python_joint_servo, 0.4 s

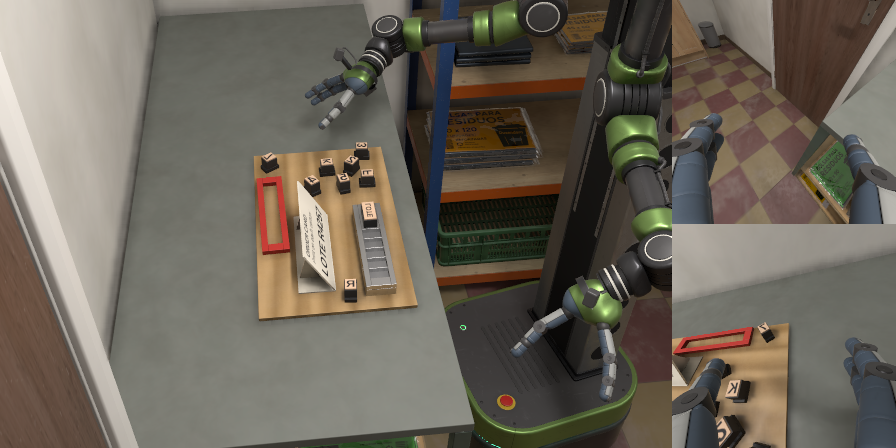R joints 30 -15 94 75 -69 25, 513 -285 112, 83 -1 -55, -12 -98 -16, 126, tips 0 -75 146, 12 74 147, -12 74 147. L joints 70 -15 98 62 -78 21, 363 533 111, 65 48 -59, 57 -82 -5, 126, tips 0 75 145, 12 -74 147, -12 -74 147. Torso joints 837. Base. Camera 915 1143 1116, -21 -71 -68, -95 31 -2
right.servo_j([0.520, -0.256, 1.634, 1.300, -1.197, 0.442])
right.gripper.move(0.126)
right.move_thumb(0.000, -0.075, 0.146)
right.move_index(0.012, 0.074, 0.147)
right.move_middle(-0.012, 0.074, 0.147)
left.servo_j([1.224, -0.255, 1.704, 1.085, -1.366, 0.373])
left.gripper.move(0.126)
left.move_thumb(0.000, 0.075, 0.145)
left.move_index(0.012, -0.074, 0.147)
left.move_middle(-0.012, -0.074, 0.147)
torso.move(0.837)
base.move(0.000, 0.000, 0.000)

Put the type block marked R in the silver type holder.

right.servo_j([0.538, -0.271, 1.650, 1.304, -1.214, 0.434])
left.servo_j([1.246, -0.268, 1.719, 1.090, -1.386, 0.363])
base.move(0.030, 0.013, -0.020)
